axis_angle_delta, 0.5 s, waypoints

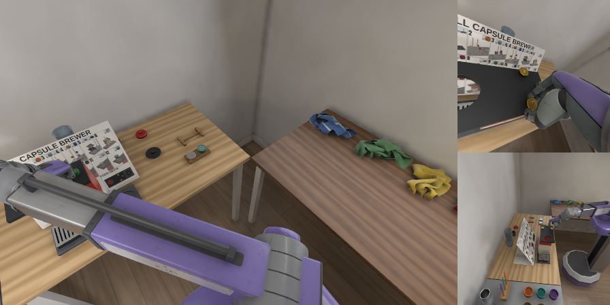R 624 357 303, 0 2 -100, 81 -58 -1, 20, tips 14 30 122, 23 65 123, 6 65 123, -8 28 67, -16 30 58. Base. Camera 21 129 894, 55 -36 -75, -55 -84 0

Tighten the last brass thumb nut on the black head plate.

position: 0.1 0.2 0.0; rotation: -0.02 0.01 -1.00 31.8; gripper: 0.5; thumb: 0.3 1.1 -0.3; index: -0.1 -0.5 -0.1; middle: -0.1 -0.7 -0.3; ring: 0.0 0.1 -0.4; little: 0.0 0.1 -0.1
base: 0.0 0.0 0.0
